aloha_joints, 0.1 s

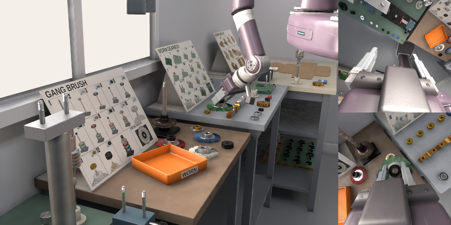R joints 44 59 56 90 0 -71 0, 304 -426 143, 51 -50 -70, -70 -71 0, 37. L joints 18 29 0 96 0 55 -18, 466 318 489, 0 0 -100, 0 -100 0, 94. Torso joints 893. Base. Camera 357 935 497, 10 -95 -29, -99 -11 1
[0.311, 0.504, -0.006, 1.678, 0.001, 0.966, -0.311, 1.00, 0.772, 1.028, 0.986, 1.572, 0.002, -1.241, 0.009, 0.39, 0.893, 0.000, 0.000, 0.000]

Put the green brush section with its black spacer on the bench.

[0.311, 0.504, -0.006, 1.678, 0.001, 0.966, -0.311, 1.00, 0.805, 1.095, 0.997, 1.520, -0.003, -1.267, 0.005, 0.29, 0.893, 0.000, 0.000, 0.000]
